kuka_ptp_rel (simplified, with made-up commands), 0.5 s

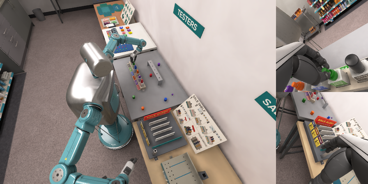R joints 123 116 -113 108 113 -80 -67, 280 -485 187, 0 0 -100, 51 86 0, 96, tips 15 -12 123, 24 105 124, 4 106 125. L joints 43 88 -56 77 112 -107 -151, 249 555 123, -4 -4 -100, 76 65 -5, 5, tips 15 -37 124, 24 -57 126, 6 -57 125. Torso joints 340. Base. Camera 355 -535 1114, -4 56 -83, 100 4 -2

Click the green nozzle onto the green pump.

R: PTP_REL {A1 0.00, A2 0.01, A3 0.04, A4 0.06, A5 -0.01, A6 -0.01, A7 0.06}
L: PTP_REL {A1 0.35, A2 -2.55, A3 0.09, A4 -3.98, A5 -0.55, A6 -2.96, A7 -1.42}
L: GRIP(0.0)
L: SET_thumb({thumb_x 0.2, thumb_y -7.5, thumb_z -3.4})
L: SET_index({index_x -0.8, index_y 4.9, index_z -1.8})
L: SET_middle({middle_x 0.2, middle_y 2.6, middle_z -1.4})
